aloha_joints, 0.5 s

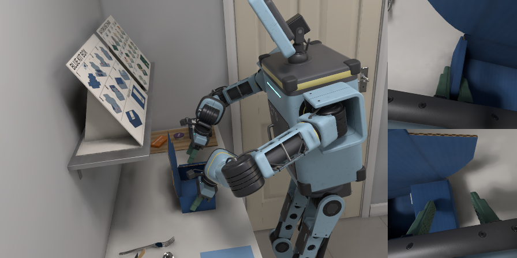R joints 66 35 -71 122 38 -97 76, 435 -128 985, 48 -2 -88, -2 -100 1, 65. L joints 88 28 -113 112 -146 71 -79, 451 101 897, 56 -1 -83, -2 -100 0, 9. Torso joints 516. Base. Camera 456 1231 1759, -4 -90 -43, -99 9 -11
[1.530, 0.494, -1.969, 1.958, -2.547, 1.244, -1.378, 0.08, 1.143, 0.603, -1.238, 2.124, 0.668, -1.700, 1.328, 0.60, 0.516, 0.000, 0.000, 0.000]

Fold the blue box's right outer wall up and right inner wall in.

[1.518, 0.490, -1.976, 1.950, -2.580, 1.244, -1.363, 0.06, 1.081, 0.544, -1.327, 2.071, 0.443, -1.627, 1.376, 0.60, 0.515, 0.000, 0.000, 0.000]
